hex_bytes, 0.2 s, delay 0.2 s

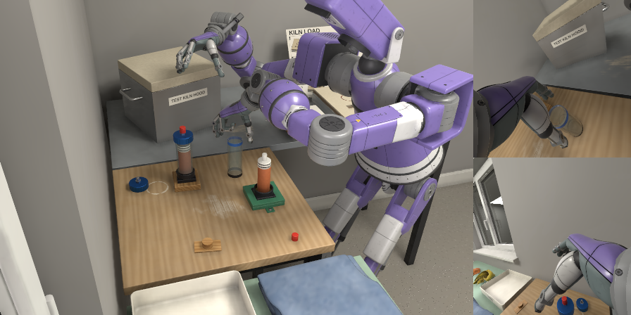R -93 456 1192, 12 62 -77, -84 -35 -41, 96, tips 15 -12 123, 21 106 124, 4 106 125, -13 107 122. L -4 674 1200, 1 100 0, 91 -1 -43, 89, tips 15 4 125, 24 -98 127, 6 -102 125, -10 -40 66. Base. Camera 818, 0 53 85, 100 0 0

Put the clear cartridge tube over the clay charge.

8008008008008008000008008008008008008008008008008008008008058008828008008005498017EF8047FF81D802800810800800800800800800800
